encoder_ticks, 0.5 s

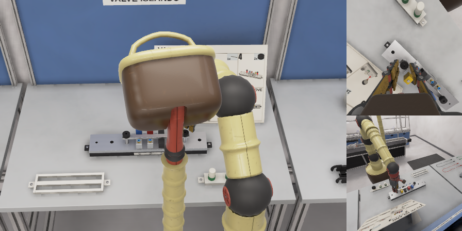R joints -9 5 28 92 0 55 146, 566 88 99, -1 0 -100, -68 73 1, 34. Torso joints 124. Base. Camera -616 262 1386, 69 -8 -72, -10 -100 1
1944,2109,2363,3095,2051,2674,3707,34,124,0,0,2048

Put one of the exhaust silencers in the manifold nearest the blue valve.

1943,2101,2360,3097,2046,2677,3701,31,124,0,0,2048
